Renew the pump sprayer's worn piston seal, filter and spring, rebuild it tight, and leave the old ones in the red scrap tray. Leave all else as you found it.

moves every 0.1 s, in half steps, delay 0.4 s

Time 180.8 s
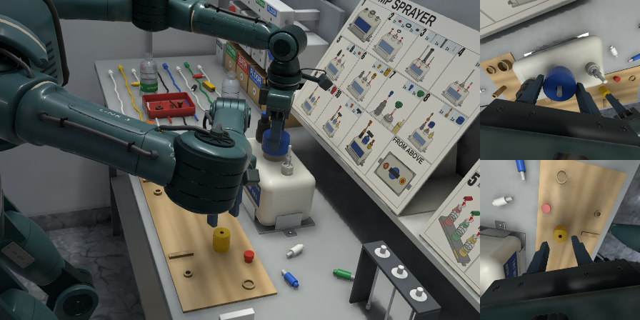C530 R503655459500600500426500432044e496584386 L529637503500600499480499402066e459576531

L500500500500410500500
L500500500501390498500
L500500500501388498500e502496501
L500500500501386498500
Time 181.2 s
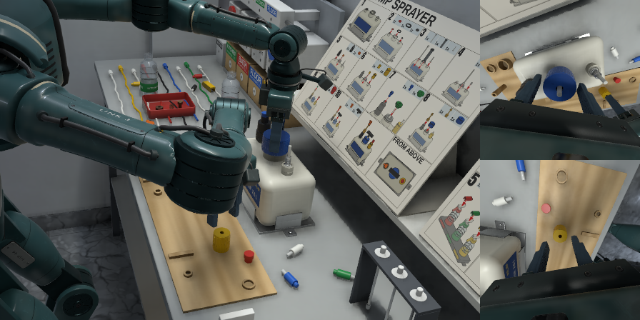C530 R503655459500600500426500432044e496584386 L529637503500600500482500402070e459576531

L500500500500386500500
L498500499500386500500e497498501
L500500500501386498500
L500500500501386498500
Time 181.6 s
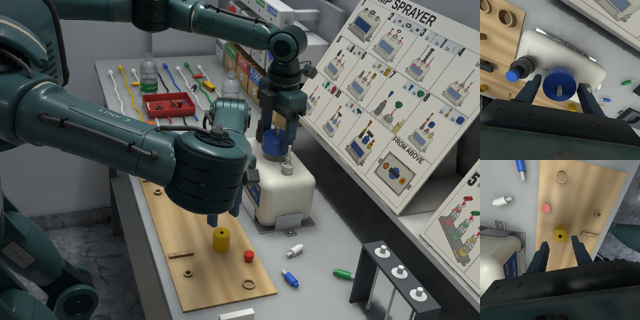C530 R503655459500600500426500432044e496584386 L529637503500600500553500415070e459576531

L500502500498386499500e499498504
L500500500500386500500
L500498500501386498500
L500500500501386498500
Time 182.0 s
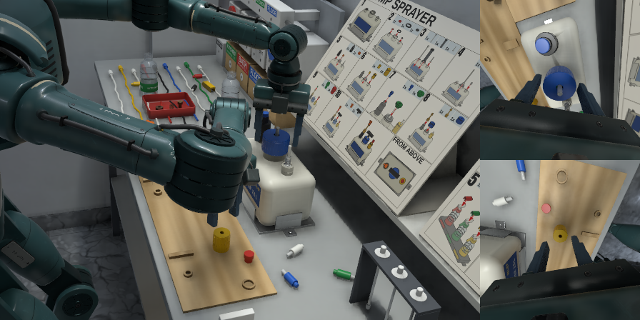C530 R503655459500600500426500432044e496584386 L529637503500600500600500494070e459576531

L499502502500386500500e500496500
L500502500500386500500
L500498500501386498500
L500498500501388498500
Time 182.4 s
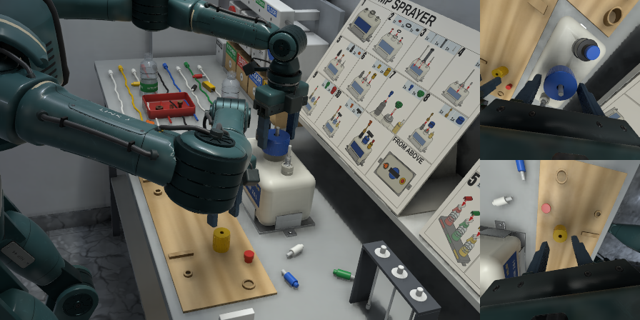C530 R503655459500600500426500432044e496584386 L529637503500600500571500571070e459576531

L500500500498388499500e499496502
L500502500498386499500
L500500500501386498500
L500500500501386498500
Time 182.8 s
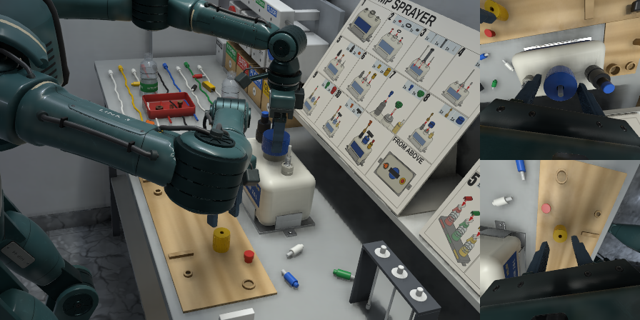C530 R503655459500600500426500432044e496584386 L529637503500600500494500600070e459575532

L500500500500394500479e498494499
L499500502500432500500
hold
hold
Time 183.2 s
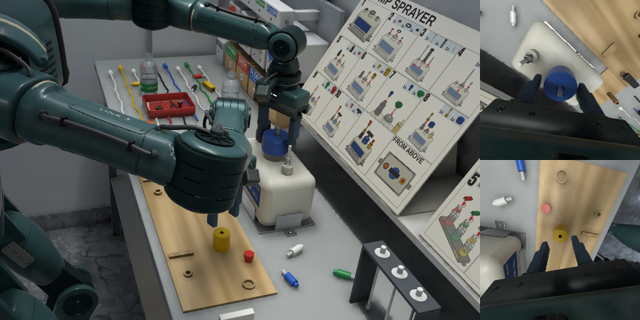C530 R503655459500600500426500432044e496584386 L529637503501600500422500562070e459575532

L501500498500500500500
hold
L501500498500508500500
L501500498500548500500
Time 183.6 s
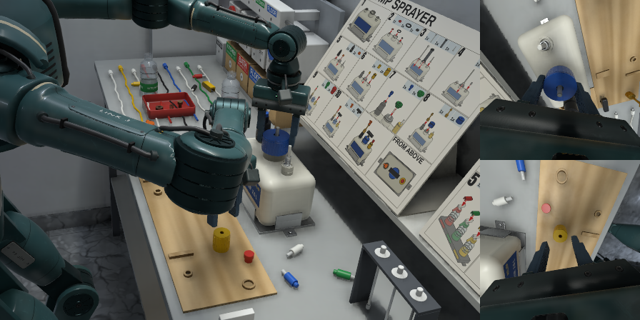C530 R503655459500600500426500432044e496584386 L529637504500600500403500526057e459574532

L501500498500590500500
L501500498499610502500
L501500498499614502500
L500500500499616502500e503496497
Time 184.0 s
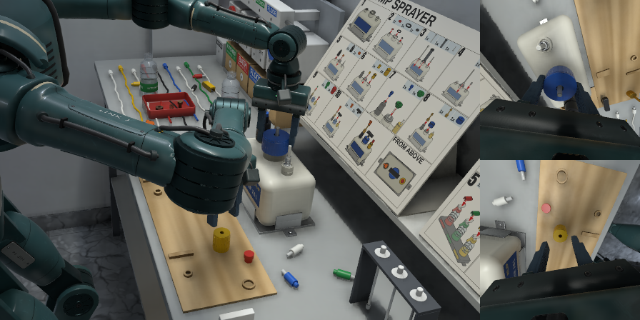C530 R503655459500600500426500432044e496584386 L529637504500600500405500532057e459575531

L500500500499616502500
L500500500501614503500
L500500500501614503500
L500500500501614503500
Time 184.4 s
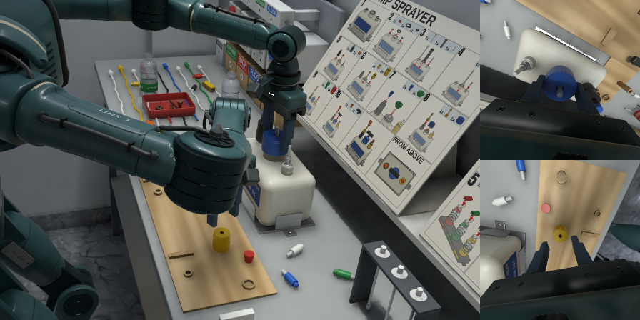C530 R503655459500600500426500432044e496584386 L529637504501600500456501590057e459576532

L500500500501614503500e500496494
L500500500500614500500
L500500500500614500500
L500500500501614503500
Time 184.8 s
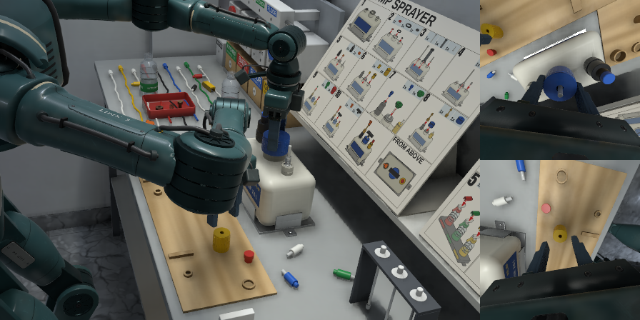C530 R503655459500600500426500432044e496584386 L529637503500600499539500592057e459576532

L500500500501614503500
L500500500499614502500e504496495
L500500500499614502500
L500500500501614503500
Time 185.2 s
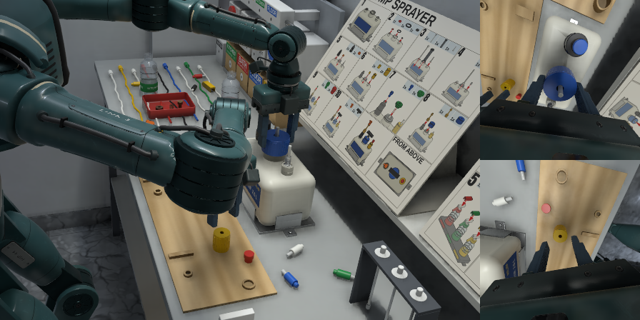C530 R503655459500600500426500432044e496584386 L529637503500600500595500532057e459576532

L502500501501614503500
L502500501501614503500
L502500501501614503500e503496491
L502500501501614503500
